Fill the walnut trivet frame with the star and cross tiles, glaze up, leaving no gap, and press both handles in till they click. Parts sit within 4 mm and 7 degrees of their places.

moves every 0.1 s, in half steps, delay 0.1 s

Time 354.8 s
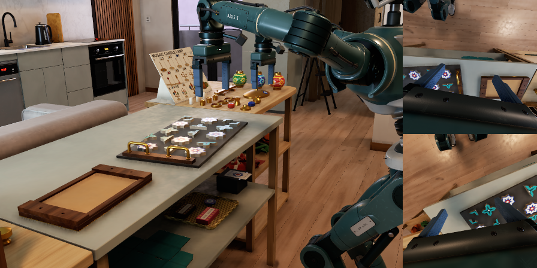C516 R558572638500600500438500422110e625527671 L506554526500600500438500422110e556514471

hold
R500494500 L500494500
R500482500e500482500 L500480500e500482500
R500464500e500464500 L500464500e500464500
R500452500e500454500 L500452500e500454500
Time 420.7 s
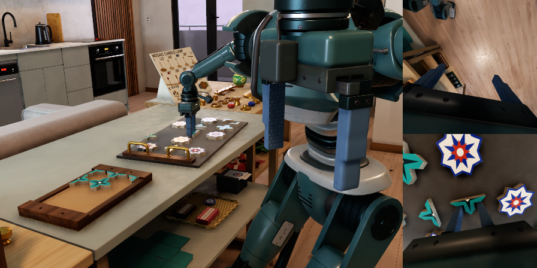C516 R487616632500600499472500404034e549523612 L525537344500600500536500407110e597497359

hold
hold
hold
hold
R500486500
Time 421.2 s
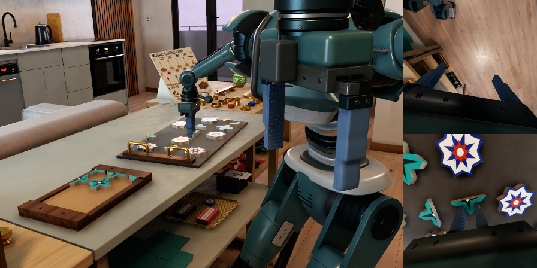C516 R487616632500600499472500404021e549523612 L525537344500600500536500407110e597497359

R498470497
R493462483
R486464464500502500500e512490497
R476468434500504500500e506492498
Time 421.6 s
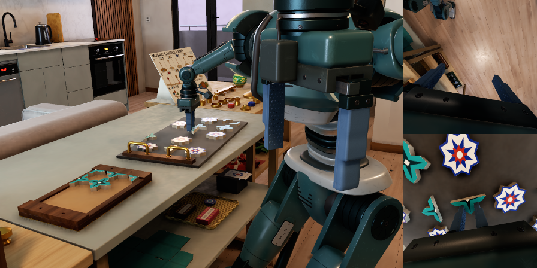C516 R486610629500600500471500404021e551521612 L525537344500600500536500407110e597498359

R465472411500504500500e489492502
R458476396e474496505
R455478388500504500500
R455482384
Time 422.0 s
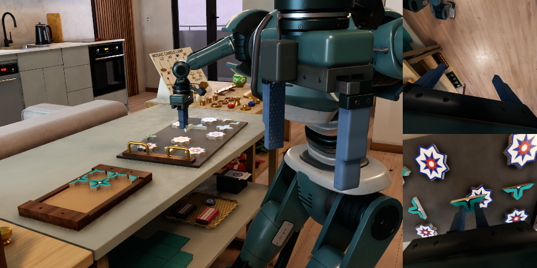C516 R478604610500600500469500405021e547520612 L525537344500600500536500407110e597498360

R455484384498504501500
R453488382497504499500
R453490382500504500500
R455492384500506500500
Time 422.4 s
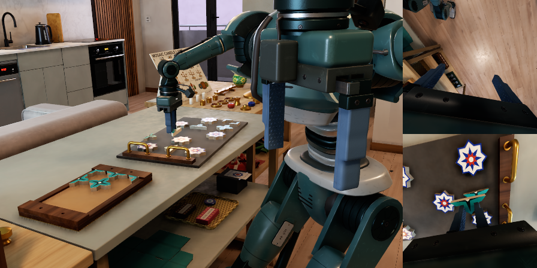C516 R469600584500600500466500406021e531521614 L525537344500600500536500407110e597498360

R455492384
R453494382498504501500
R452496383498504501500
R455500384498504501500
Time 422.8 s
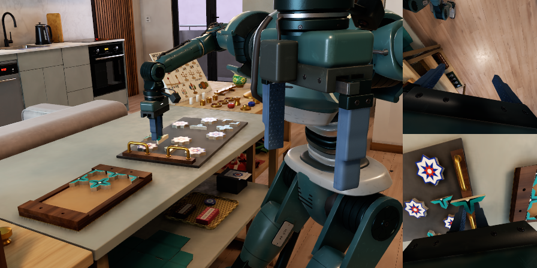C516 R459599559500600500463500407021e507524609 L525537344500600500536500407110e597498360

R455502384498504501500e383512446
R455504384500504500500e387506433
R453506385500504500500
R457512387498504501500
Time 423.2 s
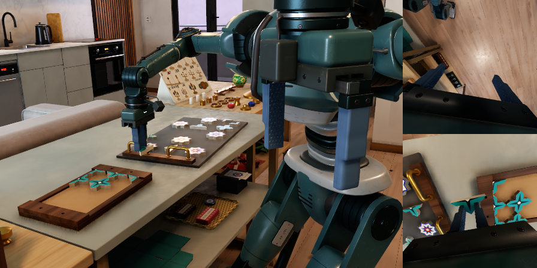C516 R449600533500600500460501408021e482527594 L525537344500600500536500407110e597497359

R458516393498504501500
R463518407498504501500
R470522422
R478528445e465512444
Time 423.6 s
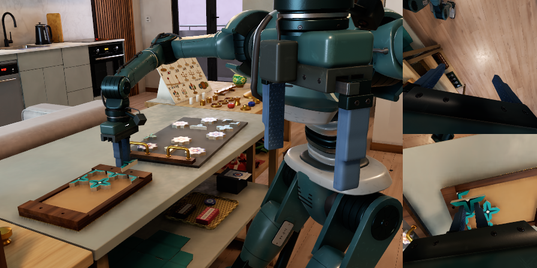C516 R441603511501600500457500410021e468530577 L525537344500600500536500407110e597497359

R484532465501502502500e479508464
R492528484
R499524496
R500512500
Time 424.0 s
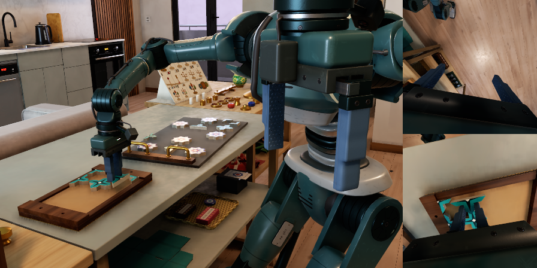C516 R439610505500600501457500410021e465532571 L525537344500600500536500407110e597498360

hold
hold
R501500502
hold
hold
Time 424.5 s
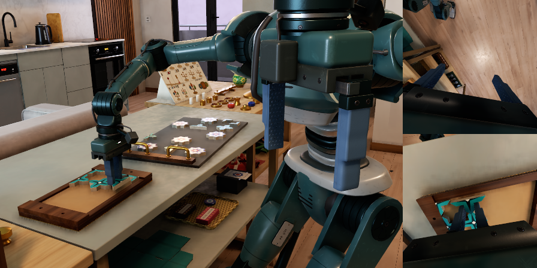C516 R439611505500600500457500410021e465533572 L525537344500600500536500407110e597498360

hold
R500502500499500498500
R500504500498500497500
R500508500
R500510500
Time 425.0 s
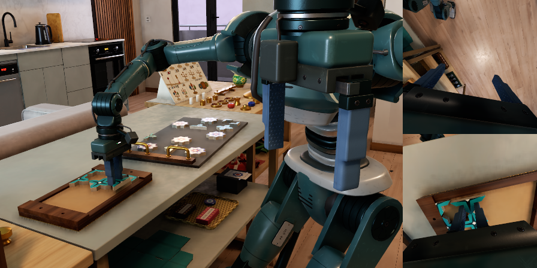C516 R439611505501600499457500410021e465533572 L525537344500600500536500407110e597498360

R500510500
R500510500
R501508502
R503508501
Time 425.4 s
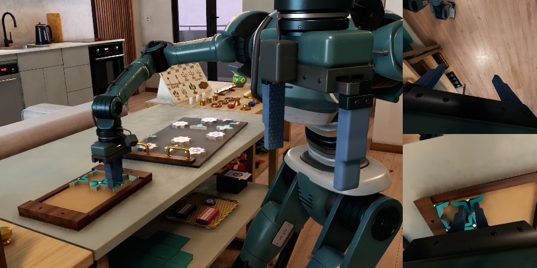C516 R439614505501600499457500410021e465534571 L525537344500600500536500407110e597498360

R502506499
R500504500
R500502500
hold
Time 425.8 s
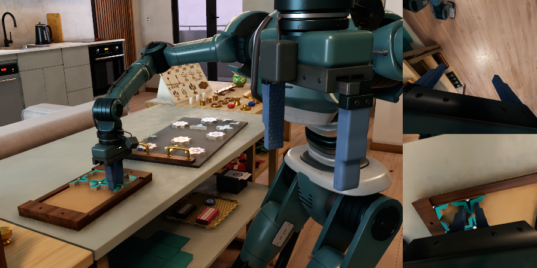C516 R439615505501600499457500410021e465535571 L525537344500600500536500407110e597498360

hold
R500500500500500500510
R500500500500500500508
hold
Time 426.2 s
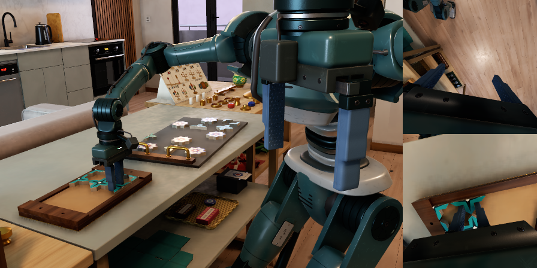C516 R439615505501600499456500410031e465535571 L525537344500600500536500407110e597498360

hold
hold
hold
R500486500
R501470504500500500540
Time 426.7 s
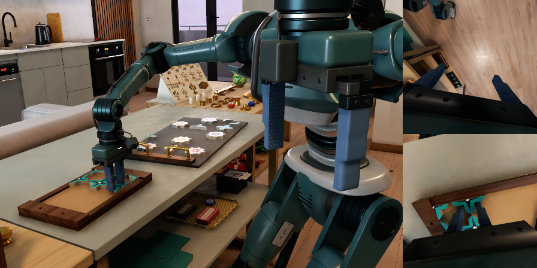C516 R439614505501600499457500410029e465534571 L525537344500600500536500407110e597498360

R509466521500498500540
R518472541500498500540
R528476572500496500539
R537480596500494500500
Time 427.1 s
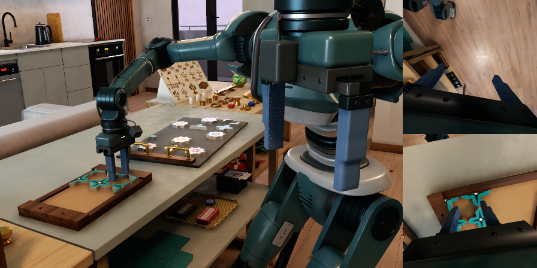C516 R443607514501600499458500409057e470531581 L525537344500600500536500407110e597498360

R544482610499494498500
R545484616499494498500
R548488620500494500500
R548490620502494499500
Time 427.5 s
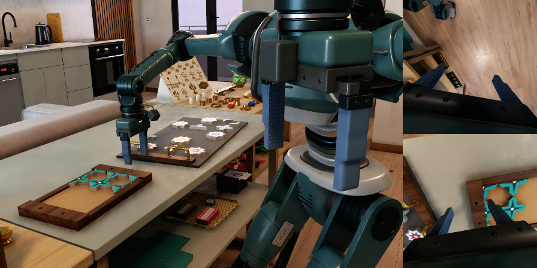C516 R452604539501600498463499407078e490527601 L525537344500600500536500407110e597498360

R548492620502494499500
R548492620502494499500
R548492620502494499500
R548494620500494500500e617486526
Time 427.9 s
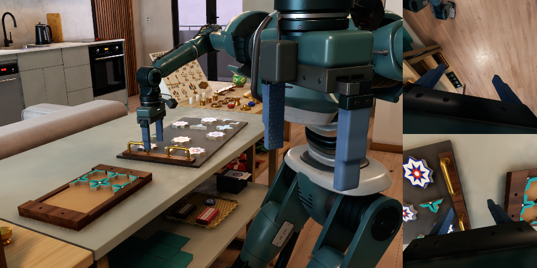C516 R462602565501600499467499406078e516523612 L525537344500600500536500407110e597498360

R546496621500494500500e613490514
R548496620502492499500e604490506
R549496621502492499500
R548498620502494499500
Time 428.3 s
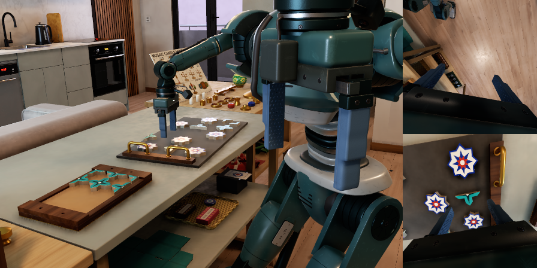C516 R472601591501600499472499404078e539520613 L525537344500600500536500407110e597498359

R546498621501494502500
R548500620501494502500e560494489
R549502621502494499500e544500490
R548502620502492499500e529506493
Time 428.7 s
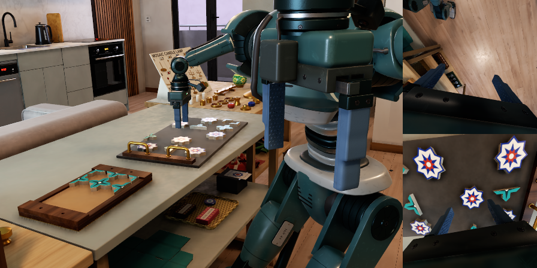C516 R482601617500600499476499403078e552518611 L525537344500600500536500407110e597498359

R546502621502492499500
R548504620500494500500
R548508620500494500500
R548508620503492501500
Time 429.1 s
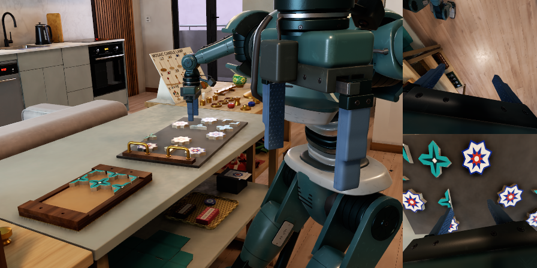C516 R492602644500600499481499402078e554520611 L525537344500600500536500407110e597498359

R545510616503492501500
R544512610502494499500
R538516597502494499500
R532518584
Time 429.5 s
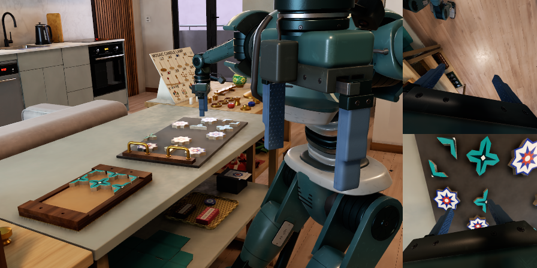C516 R501604668500600499486499401078e547526613 L525537344500600500536500407110e597498359

R523522564502496499500
R514524546502496499500
R507524524
R500520507
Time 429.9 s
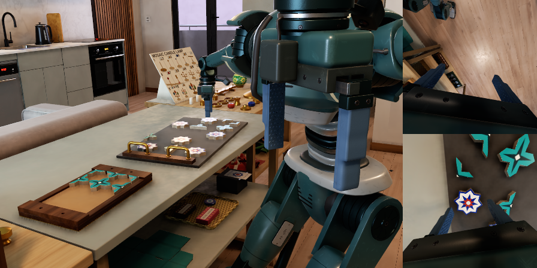C516 R505609678500600499488499401078e536533613 L525537344500600500536500407110e597498359

R498512501
hold
hold
hold
hold
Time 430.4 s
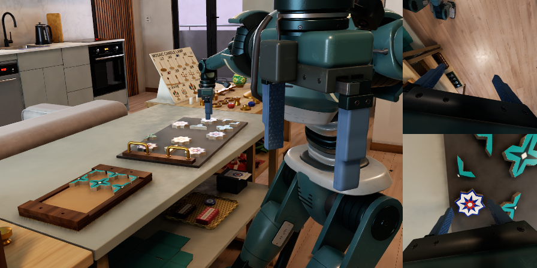C516 R505611678500600500488500401078e535534613 L525537344500600500536500407110e597498359

R500510500
R499518498
R499522498
R500522500
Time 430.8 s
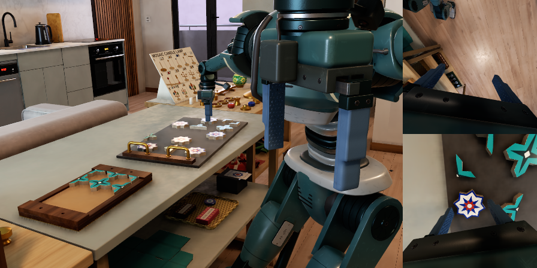C516 R505614678500600500488500401078e534537613 L525537344500600500536500407110e597498360

R500514500
hold
hold
R500500500500500500482
hold
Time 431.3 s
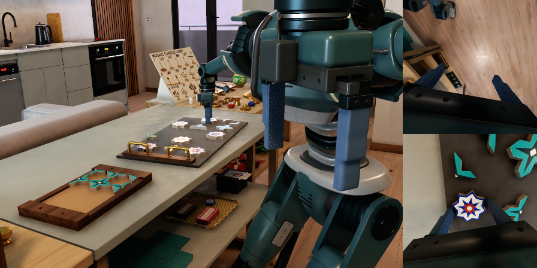C516 R505616678500600500488500401078e533538612 L525537344500600500536500407110e597498360

hold
hold
hold
R500500500500500500493
R500500500500500500504
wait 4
R500484500
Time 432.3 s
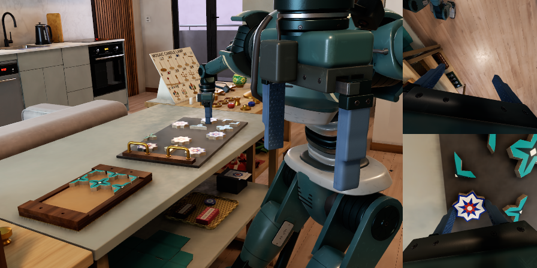C516 R505616678500600500488500401067e533538612 L525537344500600500536500407110e597498359

R499468498
R492464481
R478468459
R463472433
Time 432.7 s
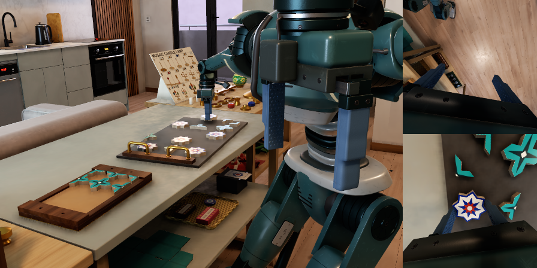C516 R503610675501600500488500401067e541531613 L525537344500600500536500407110e597498359

R450476413499498503500
R442478397
R438482388
R435486383
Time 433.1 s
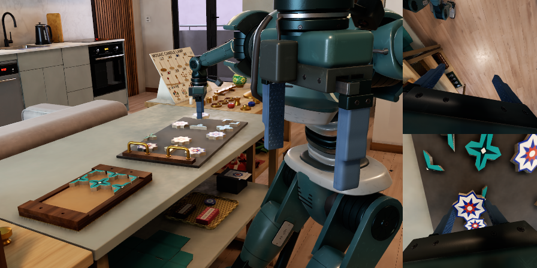C516 R493605656500600501489501401067e549523612 L525537344500600500536500407110e597497360

R433488384497498499500
R433488384e485492503
R435490383e474500505
R435492383500498500500e466502506
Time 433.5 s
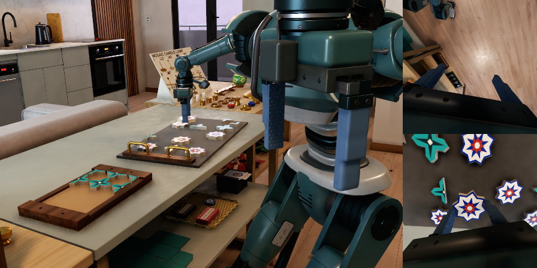C516 R479602630500600500490500401067e546520613 L525537344500600500536500407110e597497359

R436492384
R436494384
R434494385498498501500
R435494383
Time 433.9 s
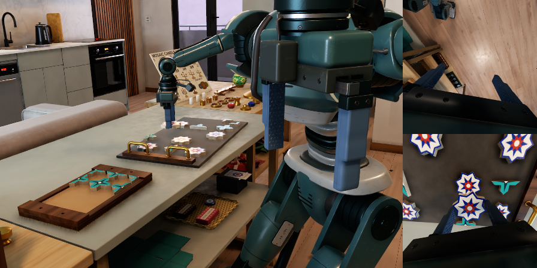C516 R465601605501600501491501400067e534520614 L525537344500600500536500407110e597497359

R435494383
R436496384
R436498384500498500500
R436500384
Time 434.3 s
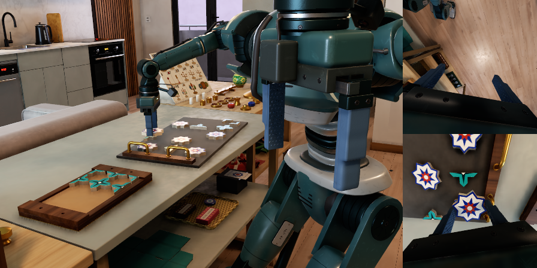C516 R452600579500600500492500400067e513523611 L525537344500600500536500407110e597497359

R434500385
R436502384498498501500
R436504384
R437510386e400510432
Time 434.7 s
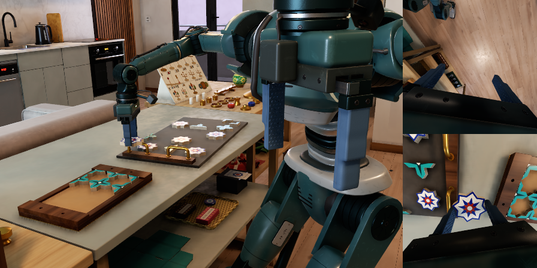C516 R438600554501600500493500400067e490527600 L525537344500600500536500407110e597497359

R440514391e406504423
R445514402501498502500e422506425
R453518418e442518433
R466524441e460520447
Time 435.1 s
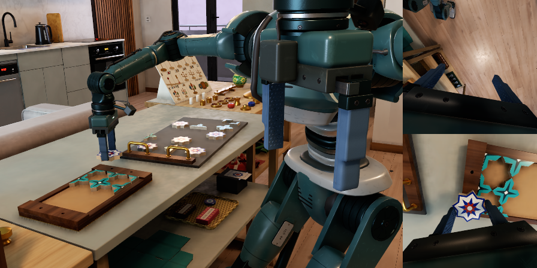C516 R426603531500600501494501400067e472529584 L525537344500600500536500407110e597498360

R478530459e471510459
R488530479e485510477
R496524493
R500514500
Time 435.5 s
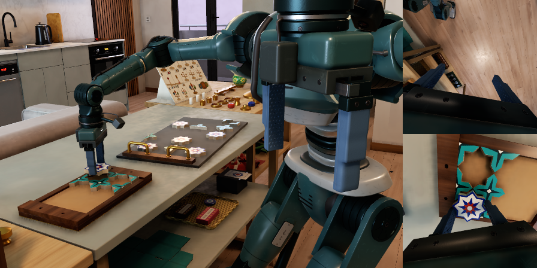C516 R422609523500600501494501400067e468532578 L525537344500600500536500407110e597497360

hold
hold
hold
hold
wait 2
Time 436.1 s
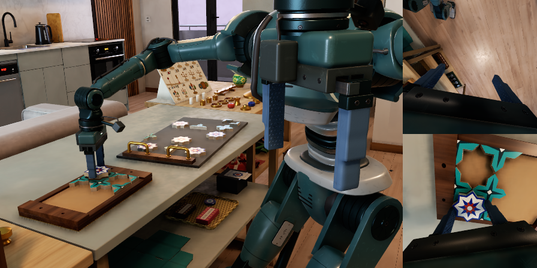C516 R422611523500600501494501400067e468532578 L525537344500600500536500407110e597498359

R498500501
R498504501499498498500
R498506501496498498500
R498506501
R501506502500500500500
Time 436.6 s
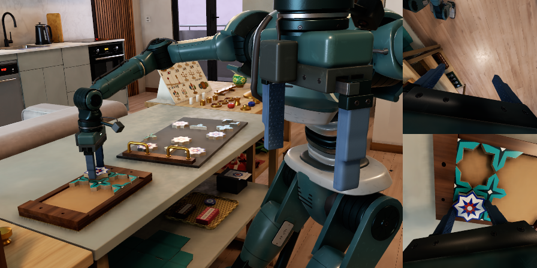C516 R421612524501600499495499400067e468533578 L525537344500600500536500407110e597498359

R503506501
R500506500
R500504500
R500502500
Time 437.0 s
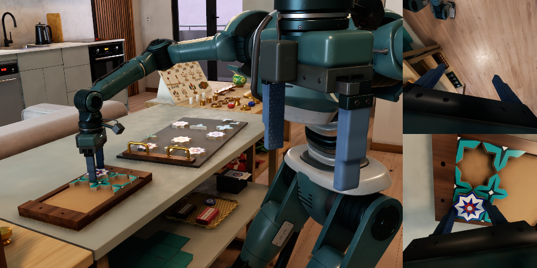C516 R421613524501600499495499400067e468533577 L525537344500600500536500407110e597498359

hold
hold
R500500500500500500514
hold
hold
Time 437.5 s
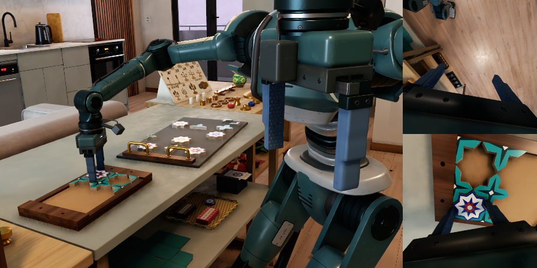C516 R421613524501600499495499400078e468533577 L525537344500600500536500407110e597498359

hold
hold
hold
R500484500
R502470503
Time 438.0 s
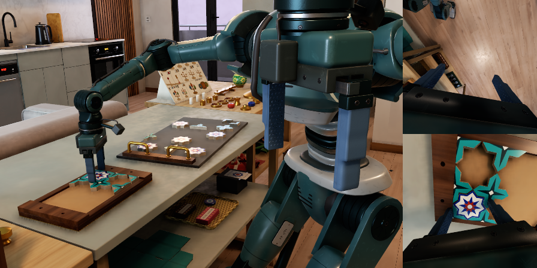C516 R421612524501600499495499400081e468533578 L525537344500600500536500407110e597498359

R510466522500498500497
R519470547500494500497
R531472576500492500500
R541476598500490500500
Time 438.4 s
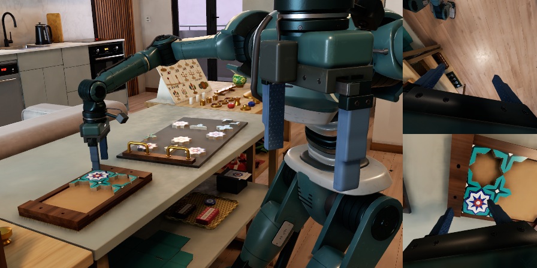C516 R425605534501600500498500400078e475529587 L525537344500600500536500407110e597498359

R546480613500490500500
R549484618500488500500
R550488620502488499500
R550490620502488499500
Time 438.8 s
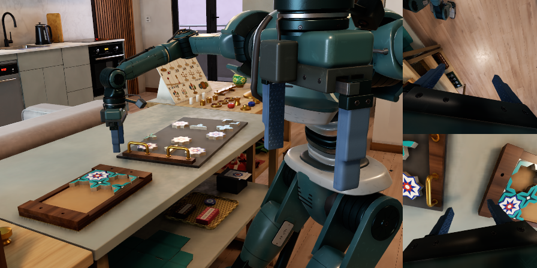C516 R435601559500600500507500400078e493526603 L525537344500600500536500407110e597498359

R548494617500490500500
R544496607500490500500
R537496593500492500500
R532500577502492499500e554496517
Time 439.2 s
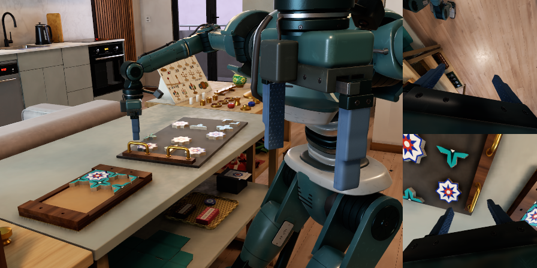C516 R445600582500600499514499401078e511523610 L525537344500600500536500407110e597498359

R524508558502494499500e535500510
R518518541500496500500e522502507
R510536527500496500500
R505550516502496499500
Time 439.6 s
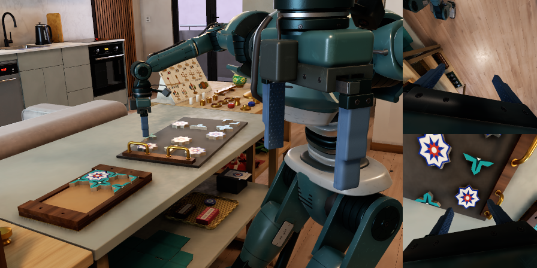C516 R449604592500600500518500402078e517523612 L525537344500600500536500407110e597498360

R502544503502496499500
R500528500
R500512500
R500504500
